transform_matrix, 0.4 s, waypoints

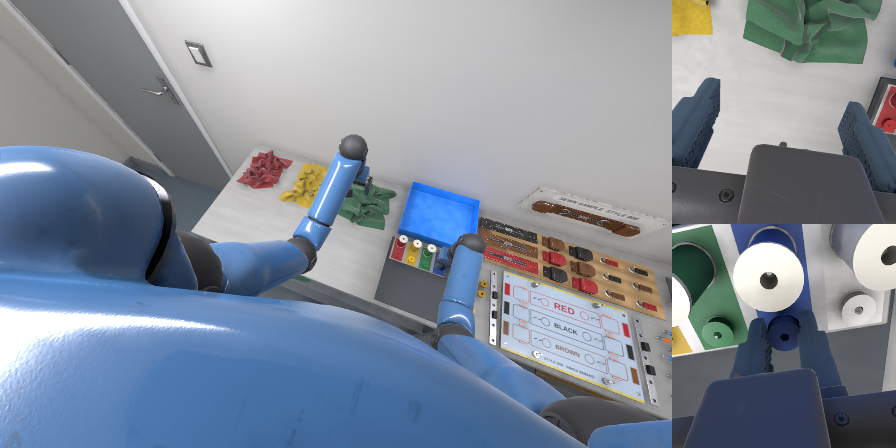R 499 -268 874, 0 -1 -100, 0 -100 1, 24. L 588 148 1086, 20 0 -98, 0 -100 0, 94. Base. Camera 91 23 1752, 44 17 -88, 36 -93 0
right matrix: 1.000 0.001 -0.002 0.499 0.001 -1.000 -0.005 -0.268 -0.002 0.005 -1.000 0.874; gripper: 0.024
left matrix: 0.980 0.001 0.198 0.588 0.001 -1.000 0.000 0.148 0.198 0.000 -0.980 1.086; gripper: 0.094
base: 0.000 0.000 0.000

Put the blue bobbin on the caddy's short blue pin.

right matrix: 1.000 0.001 0.000 0.499 0.001 -1.000 -0.006 -0.268 0.000 0.006 -1.000 0.858; gripper: 0.010
left matrix: 0.980 0.001 0.198 0.587 0.001 -1.000 0.000 0.148 0.198 0.000 -0.980 1.086
